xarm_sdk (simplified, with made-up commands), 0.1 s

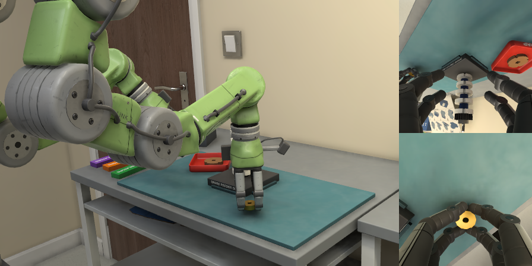R 458 -127 915, 0 0 -100, -70 -71 0, 0, tips 21 -4 146, 18 12 145, -18 6 145, -18 -7 145. L 488 101 1009, 44 -43 -79, 69 72 0, 65, tips 18 40 146, 18 -40 147, -18 -40 147, -18 40 147. Base. Camera -279 -789 1353, 65 71 -27, 72 -69 -7
right.set_servo_cartesian([458.5, -126.9, 914.6, 179.9, 0.0, -44.5])
right.set_gripper_position(0)
right.move_thumb(21.1, -3.6, 145.9)
right.move_index(18.4, 12.1, 145.4)
right.move_middle(-18.4, 6.4, 145.5)
right.move_ring(-18.4, -7.3, 145.1)
left.set_servo_cartesian([488.4, 100.6, 1008.6, -179.9, 38.0, 136.2])
left.set_gripper_position(436)
left.move_thumb(18.3, 40.4, 146.3)
left.move_index(18.4, -40.2, 146.7)
left.move_middle(-18.4, -39.6, 146.6)
left.move_ring(-18.4, 39.7, 146.8)
base.move(0.0, 0.0, 0.0)

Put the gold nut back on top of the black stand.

right.set_servo_cartesian([463.2, -121.9, 947.0, 180.3, 0.0, -43.0])
right.move_thumb(18.6, 6.8, 140.7)
right.move_index(18.4, -1.2, 139.5)
right.move_middle(-18.4, -8.3, 138.2)
right.move_ring(-18.4, 6.2, 138.7)
left.set_servo_cartesian([487.8, 100.6, 1008.9, -179.9, 38.0, 136.1])
left.set_gripper_position(437)
left.move_thumb(18.3, 40.9, 146.3)
left.move_index(18.4, -39.9, 146.7)
left.move_middle(-18.4, -39.5, 146.7)
left.move_ring(-18.4, 39.6, 146.9)
